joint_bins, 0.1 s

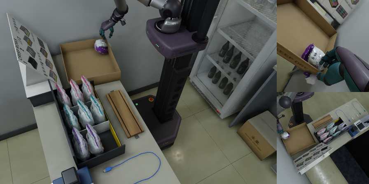R joints 44 73 -36 103 -67 -63 25, 278 -387 938, -1 -7 -100, 100 -6 0, 22, tips 15 28 124, 21 65 125, 4 65 125, -13 65 122, -28 67 110. Torso joints 918. Base. Camera 683 838 1896, -32 -55 -77, -90 42 8

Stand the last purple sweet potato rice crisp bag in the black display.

127 125 127 130 126 128 129 58 128 128 128 128 128 128 128 128 128 128 128 128 128 128 128 128 128 128 128
